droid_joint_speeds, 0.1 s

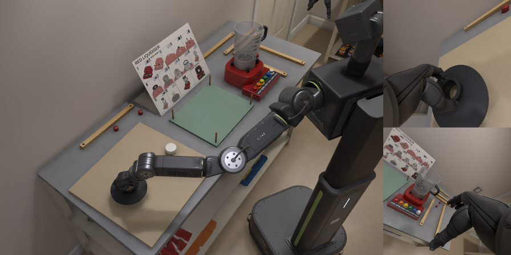R joints 145 52 -110 114 106 -71 41, 449 -153 1286, 0 0 -100, 94 35 0, 81, tips 13 -10 103, 18 88 105, 3 90 105, -11 90 102, -24 88 86. L joints 147 121 -116 50 -122 55 171, 173 839 920, 0 0 -100, -53 -85 0, 48, tips 13 -10 105, 21 -71 105, 5 -70 105, -8 -33 50, -18 -33 45. Torso joints 764. Base. Camera -588 881 2051, 62 -25 -74, -39 -92 -1

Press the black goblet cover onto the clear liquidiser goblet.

[0.00, 0.01, 0.00, 0.02, -0.01, 0.01, 0.01, 0.00, 0.000, 0.000, 0.000, 0.000, 0.000, 0.000, 0.000, 0.000, 0.000, 0.000, 0.000, 0.000, 0.000, 0.000, 0.000, 0.17, -0.04, -0.08, 0.53, 0.03, 0.39, -0.11, 0.59, 0.000, 0.000, 0.000, 0.000, 0.000, 0.000, 0.000, 0.000, 0.000, 0.000, 0.000, 0.000, 0.000, 0.000, 0.000, 0.005, 0.000, 0.000, 0.00]
